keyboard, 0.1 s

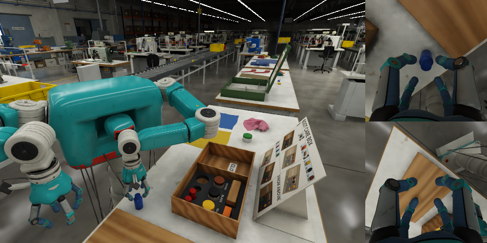R -305 415 326, 1 100 0, 55 0 83, 48, tips 0 -30 123, 31 0 123, 0 31 123, -31 0 123. L -173 535 516, 1 100 0, -43 0 -90, 50, tips 0 32 123, 32 0 123, 0 -31 123, -32 0 124. Base. Camera 616, 0 43 90, 100 1 0

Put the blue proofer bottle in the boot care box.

L> f6 w1 x8 thumb 0 -1 -1 index -3 0 -2 middle 0 2 -1 ring 4 0 -2
